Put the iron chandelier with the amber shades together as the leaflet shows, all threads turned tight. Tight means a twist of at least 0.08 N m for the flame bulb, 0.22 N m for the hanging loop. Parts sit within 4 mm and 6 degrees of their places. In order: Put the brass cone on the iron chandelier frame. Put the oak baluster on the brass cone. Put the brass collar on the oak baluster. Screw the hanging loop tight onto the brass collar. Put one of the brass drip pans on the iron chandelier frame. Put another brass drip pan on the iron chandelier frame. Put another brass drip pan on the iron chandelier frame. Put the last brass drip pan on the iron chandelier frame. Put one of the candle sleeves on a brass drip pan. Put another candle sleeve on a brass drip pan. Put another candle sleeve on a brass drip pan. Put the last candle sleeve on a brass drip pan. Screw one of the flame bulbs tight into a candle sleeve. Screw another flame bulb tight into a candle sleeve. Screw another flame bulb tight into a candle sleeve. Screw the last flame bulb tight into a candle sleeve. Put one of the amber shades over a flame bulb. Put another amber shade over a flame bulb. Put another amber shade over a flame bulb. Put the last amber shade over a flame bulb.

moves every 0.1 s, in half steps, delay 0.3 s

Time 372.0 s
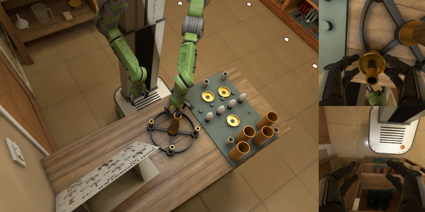C561 R496830449500600500580500560070t518457647i518543647m482543647r482457647e454726498 L546780407500600500425500433060t520538646i518462646m482461646r482538646e559713483

L502476500
L506450500500498500500
L522428497500494500500
L544418495500488500500t500501500i500499500m500499500r500501500
L570426492500478500500
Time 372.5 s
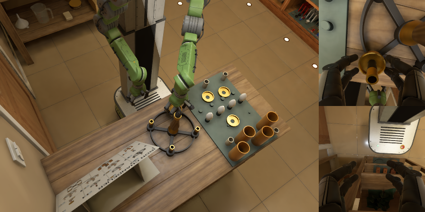C561 R496830449500600500580500560070t518457647i518543647m482543647r482457647e454726498 L546780407500600500425500433064t519540646i518460646m482460646r482540646e559713483

L588446492502470500500
L600462489502464500500r500501500
L604472489502462500500
L602480491502462500500
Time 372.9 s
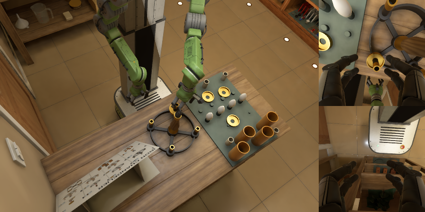C561 R496830449500600500580500560070t518457647i518543647m482543647r482457647e454726498 L555763405500600499432499427065t519540646i518460646m482460646r482540646e562707483

L602482491500464498500
L602486489500462498500
L600490489500462498500
L602494485500464498500
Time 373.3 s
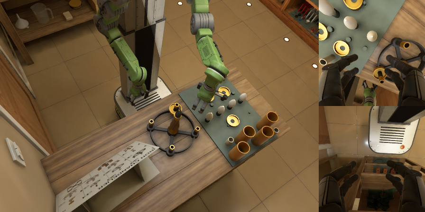C561 R496830449500600500580500560070t518457647i518543647m482543647r482457647e454726498 L577757403499600500455499411065t519540646i518459646m482459646r482541646e569704479

L600502483500464498500
L596520482500464498500
L590542482498466498500
L572564486498474498500
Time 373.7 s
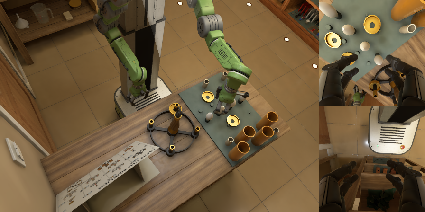C561 R496830449500600500580500560070t518457647i518543647m482543647r482457647e454726498 L599755400499600500481500402065t519540646i518459646m482459646r482541646e578702474

L550580491498484498500
L528574495498492498500
L510556498
L502530500
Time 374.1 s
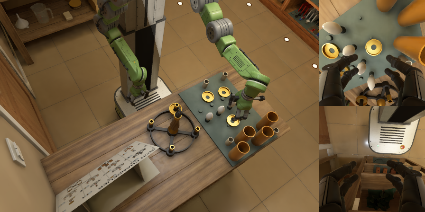C561 R496830448500600500580500560070t518457647i518543647m482543647r482457647e454726498 L616761397499600501503501400065t519541646i518459646m482459646r482541646e587701467

L498510502
hold
hold
L498516500
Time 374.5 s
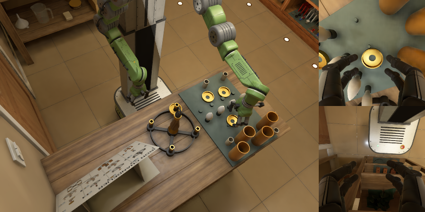C561 R496830449500600500580500560070t518457647i518543647m482543647r482457647e454726498 L622775395500600501509501400065t519541646i518459646m482459646r482541646e590703465

L498532500
L498538502
L498534502t500497500i500503500m500503500r500497500
L498522502t500495500i500505500m500505500r500495500
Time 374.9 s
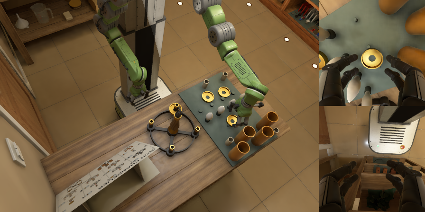C561 R496830449500600500580500560070t518457647i518543647m482543647r482457647e454726498 L622776396500600500509500400065t519541646i518459646m482459646r482541646e590704465

L498508502
L500500502t500495500i500505500m500505500r500495500
Lt500495500i500505500m500505500r500495500
Li500505500m500505500r500495500
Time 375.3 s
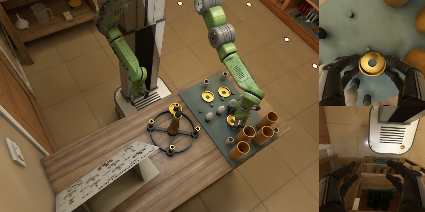C561 R496830448500600500580500560070t518457647i518543647m482543647r482457647e454726498 L622784396500600500509500400061t519538646i518461646m482461646r482539646e590705464

Lt499500500i500501500m500501500r500499500
Lt500495499i500509499m500509499r500492499
Lt500489498i500517497m500516497r500484497
Lt500485497i500522495m500521495r500479495
Li500520495
L500496502
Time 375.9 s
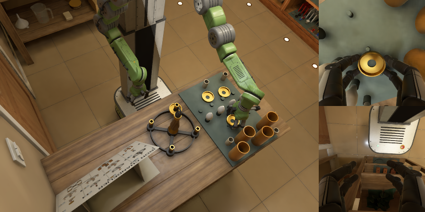C561 R496830449500600500580500560070t518457647i518543647m482543647r482457647e454726498 L622784395500600500509500400054t518535646i518465647m482465647r482534647e590706464

L498482502
L498462500
Re500500500 L498440502e498482504
L500424504e498476504
Re502498498 L502416506e500474504
